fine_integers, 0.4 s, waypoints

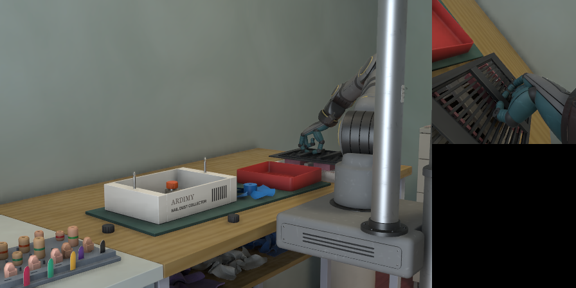R 441 -417 55, -2 0 -100, 100 7 -2, 4, tips 16 27 91, 15 48 92, 5 38 53. Base. Camera -517 1225 385, 63 -76 -15, -77 -63 -1
44068,-41670,5540,-21329,-22870,180,366,1567,2676,9102,1515,4850,9241,539,3755,5257,0,0,0

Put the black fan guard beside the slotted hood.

44027,-41698,5409,-21431,-22778,176,414,1575,2574,9104,1459,4948,9241,539,3758,5248,-3,0,1
